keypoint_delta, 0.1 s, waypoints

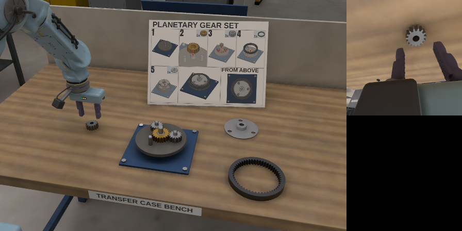R -291 588 893, 0 100 1, 97 0 -24, 47. Base. Camera 644, 0 56 83, 100 0 0

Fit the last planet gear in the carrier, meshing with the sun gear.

R502521501 B500500500
